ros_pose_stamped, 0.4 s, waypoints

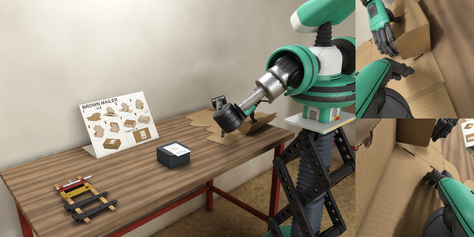R 481 -116 846, 3 3 -100, 3 100 3, 96, tips 14 -37 105, 21 130 107, 4 131 108, -13 131 104, -31 125 83. L 407 125 897, 3 5 -100, -29 96 4, 96, tips 15 15 121, 21 -106 124, 4 -110 124, -12 -110 120, -28 -107 100. Base. Camera -690 1292 1559, 75 -56 -34, -61 -79 -3
right_pose: {position: {x: 0.4815, y: -0.1163, z: 0.8461}, orientation: {x: 0.013, y: 1.000, z: 0.014, w: 0.013}}
right_gripper: {position: 0.0960}
right_thumb: {thumb_x: 0.0145, thumb_y: -0.0375, thumb_z: 0.1046}
right_index: {index_x: 0.0209, index_y: 0.1299, index_z: 0.1067}
right_middle: {middle_x: 0.0036, middle_y: 0.1308, middle_z: 0.1076}
right_ring: {ring_x: -0.0127, ring_y: 0.1309, ring_z: 0.1043}
right_little: {little_x: -0.0310, little_y: 0.1250, little_z: 0.0832}
left_pose: {position: {x: 0.4069, y: 0.1255, z: 0.8972}, orientation: {x: -0.147, y: 0.989, z: 0.022, w: 0.017}}
left_gripper: {position: 0.0960}
left_thumb: {thumb_x: 0.0148, thumb_y: 0.0150, thumb_z: 0.1211}
left_index: {index_x: 0.0211, index_y: -0.1057, index_z: 0.1241}
left_middle: {middle_x: 0.0039, middle_y: -0.1098, middle_z: 0.1236}
left_ring: {ring_x: -0.0123, ring_y: -0.1099, ring_z: 0.1202}
left_little: {little_x: -0.0278, little_y: -0.1070, little_z: 0.1005}
base: {forward: 0.0000, left: 0.0000, turn_left: 0.000}

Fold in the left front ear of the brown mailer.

right_pose: {position: {x: 0.4759, y: -0.1229, z: 0.8237}, orientation: {x: 0.017, y: 1.000, z: -0.003, w: 0.001}}
right_thumb: {thumb_x: 0.0186, thumb_y: -0.0285, thumb_z: 0.1106}
right_index: {index_x: 0.0208, index_y: 0.1300, index_z: 0.1066}
right_middle: {middle_x: 0.0051, middle_y: 0.1023, middle_z: 0.1175}
right_ring: {ring_x: -0.0126, ring_y: 0.1308, ring_z: 0.1043}
right_little: {little_x: -0.0309, little_y: 0.1248, little_z: 0.0846}
left_pose: {position: {x: 0.4829, y: 0.1778, z: 0.8960}, orientation: {x: -0.169, y: 0.980, z: 0.052, w: 0.096}}
left_index: {index_x: 0.0207, index_y: -0.1085, index_z: 0.1227}
left_middle: {middle_x: 0.0040, middle_y: -0.1096, middle_z: 0.1231}
left_ring: {ring_x: -0.0123, ring_y: -0.1101, ring_z: 0.1201}
left_little: {little_x: -0.0279, little_y: -0.1075, little_z: 0.1001}
base: {forward: 0.0001, left: 0.0000, turn_left: 0.000}
